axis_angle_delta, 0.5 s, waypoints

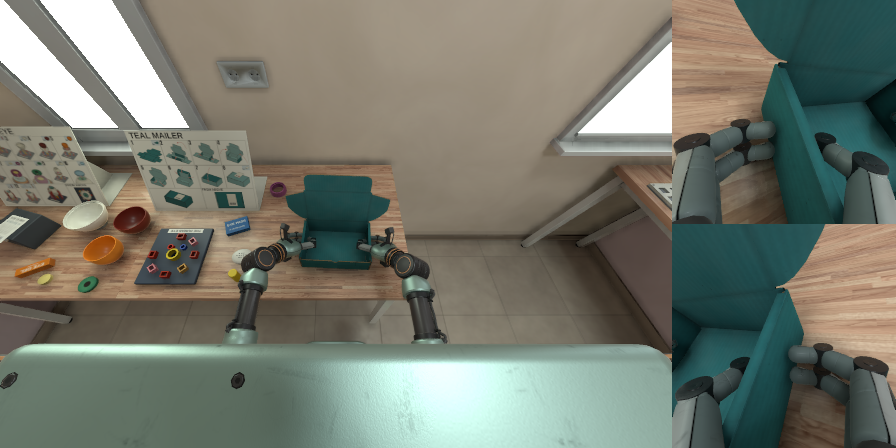R 506 -111 26, 70 40 -59, 26 -92 -30, 12, tips 0 -17 128, 12 12 128, -12 13 128. L 515 105 25, 66 -47 -59, -36 -88 29, 15, tips 0 16 129, 12 -16 129, -12 -16 129. Base. Head 0 57. Camera 114 1 739, 54 0 -84, 0 -100 0

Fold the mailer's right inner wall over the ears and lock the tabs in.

right position: -0.3 0.1 -1.8; rotation: 0.11 -0.58 0.81 3.3; gripper: 1.6; thumb: 0.0 -0.2 0.0; index: 0.0 0.5 0.1; middle: 0.0 0.4 0.1
left position: 0.0 -0.1 -0.7; rotation: -0.42 -0.41 -0.81 2.9; gripper: 0.1; thumb: 0.0 0.0 -0.1; index: 0.0 0.2 -0.1; middle: 0.0 0.3 -0.3
base: 0.0 0.0 0.0
head: -0.4 0.0
